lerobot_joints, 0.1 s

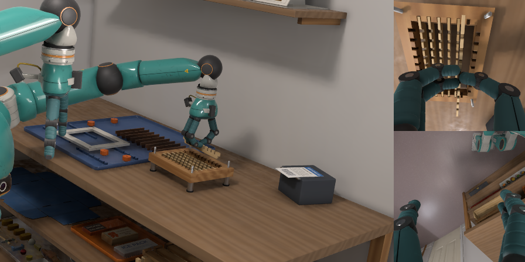R joints 67 143 2 108 -31 109 122, 292 -329 269, 0 0 -100, 0 100 0, 126, tips 0 -75 146, 12 74 147, -12 74 147. L joints 130 57 -78 49 -82 104 53, 665 281 92, -1 0 -100, 85 52 -1, 0, tips 0 9 129, 12 -7 130, -12 -7 130. Torso joints 306. Base. Camera 382 -1534 637, 14 95 -26, 99 -12 11
{"right_j1.pos": 67.1, "right_j2.pos": 142.7, "right_j3.pos": 2.0, "right_j4.pos": 107.9, "right_j5.pos": -31.5, "right_j6.pos": 108.5, "right_j7.pos": 121.8, "right_grip.pos": 100, "right_thumb_x.pos": 0.0, "right_thumb_y.pos": -74.9, "right_thumb_z.pos": 145.6, "right_index_x.pos": 11.5, "right_index_y.pos": 73.6, "right_index_z.pos": 146.7, "right_middle_x.pos": -11.5, "right_middle_y.pos": 73.6, "right_middle_z.pos": 146.7, "left_j1.pos": 130.4, "left_j2.pos": 57.5, "left_j3.pos": -77.9, "left_j4.pos": 48.9, "left_j5.pos": -82.0, "left_j6.pos": 104.0, "left_j7.pos": 52.9, "left_grip.pos": 0, "left_thumb_x.pos": 0.0, "left_thumb_y.pos": 8.5, "left_thumb_z.pos": 128.6, "left_index_x.pos": 11.5, "left_index_y.pos": -7.2, "left_index_z.pos": 129.8, "left_middle_x.pos": -11.5, "left_middle_y.pos": -7.1, "left_middle_z.pos": 130.3, "t1.pos": 306.3, "forward.pos": 0.0, "left.pos": 0.0, "turn_left.pos": 0.0}

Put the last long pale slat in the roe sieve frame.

{"right_j1.pos": 67.2, "right_j2.pos": 142.6, "right_j3.pos": 1.9, "right_j4.pos": 107.9, "right_j5.pos": -31.5, "right_j6.pos": 108.5, "right_j7.pos": 121.8, "right_grip.pos": 100, "right_thumb_x.pos": 0.0, "right_thumb_y.pos": -74.9, "right_thumb_z.pos": 145.6, "right_index_x.pos": 11.5, "right_index_y.pos": 73.6, "right_index_z.pos": 146.8, "right_middle_x.pos": -11.5, "right_middle_y.pos": 73.6, "right_middle_z.pos": 146.8, "left_j1.pos": 129.9, "left_j2.pos": 57.4, "left_j3.pos": -78.0, "left_j4.pos": 49.1, "left_j5.pos": -82.4, "left_j6.pos": 103.0, "left_j7.pos": 53.0, "left_grip.pos": 0, "left_thumb_x.pos": 0.0, "left_thumb_y.pos": -8.9, "left_thumb_z.pos": 115.3, "left_index_x.pos": 11.5, "left_index_y.pos": 6.6, "left_index_z.pos": 120.8, "left_middle_x.pos": -11.5, "left_middle_y.pos": 7.1, "left_middle_z.pos": 120.8, "t1.pos": 306.3, "forward.pos": 0.0, "left.pos": 0.0, "turn_left.pos": 0.0}
